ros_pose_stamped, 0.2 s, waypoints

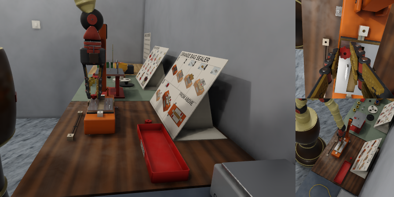R 470 -117 92, 0 0 -100, 98 -18 0, 23. Base. Camera 242 -908 312, 50 82 -28, 86 -51 5
pose: {position: {x: 0.4702, y: -0.1171, z: 0.0917}, orientation: {x: -0.769, y: -0.639, z: 0.000, w: 0.002}}
gripper: {position: 0.0229}
base: {forward: 0.0000, left: 0.0000, turn_left: 0.000}

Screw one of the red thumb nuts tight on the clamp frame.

pose: {position: {x: 0.4700, y: -0.1164, z: 0.0893}, orientation: {x: -0.801, y: -0.598, z: 0.000, w: 0.002}}
gripper: {position: 0.0311}
base: {forward: -0.0002, left: 0.0002, turn_left: 0.000}
